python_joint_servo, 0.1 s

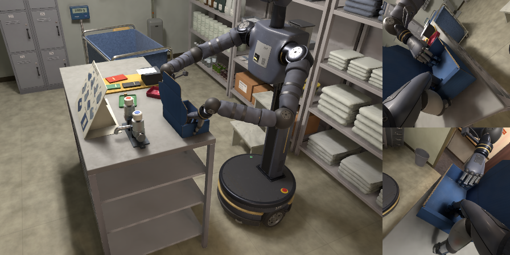R joints 61 25 -62 72 85 -75 -53, 579 -79 876, 0 -10 -99, 0 99 -10, 85, tips 15 -2 124, 21 96 125, 4 100 126, -13 96 121, -27 97 106. L joints 47 37 -49 87 78 -66 -59, 579 144 875, 25 1 -97, -6 100 0, 4, tips 16 -40 123, 23 -58 124, 4 -59 124, -13 -60 120, -27 -60 109. Torso joints 708. Base. Camera 1153 1306 1748, -36 -75 -55, -91 42 2
right.servo_j([1.062, 0.431, -1.083, 1.250, 1.483, -1.308, -0.928])
right.gripper.move(0.085)
right.move_thumb(0.015, -0.002, 0.124)
right.move_index(0.021, 0.096, 0.125)
right.move_middle(0.004, 0.100, 0.126)
right.move_ring(-0.013, 0.096, 0.121)
right.move_little(-0.027, 0.097, 0.106)
left.servo_j([0.824, 0.644, -0.854, 1.526, 1.368, -1.147, -1.027])
left.gripper.move(0.004)
left.move_thumb(0.016, -0.040, 0.123)
left.move_index(0.023, -0.058, 0.124)
left.move_middle(0.004, -0.059, 0.124)
left.move_ring(-0.013, -0.060, 0.120)
left.move_little(-0.027, -0.060, 0.109)
torso.move(0.708)
base.move(0.000, 0.000, 0.000)

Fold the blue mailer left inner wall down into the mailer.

right.servo_j([1.077, 0.472, -1.089, 1.216, 1.520, -1.305, -0.969])
right.gripper.move(0.086)
right.move_middle(0.004, 0.102, 0.126)
right.move_ring(-0.012, 0.096, 0.122)
left.servo_j([0.832, 0.585, -0.873, 1.513, 1.295, -1.078, -1.051])
left.gripper.move(0.000)
left.move_thumb(0.019, -0.068, 0.109)
left.move_index(0.021, -0.043, 0.118)
left.move_middle(0.005, -0.050, 0.120)
left.move_ring(-0.012, -0.059, 0.120)
left.move_little(-0.027, -0.059, 0.109)
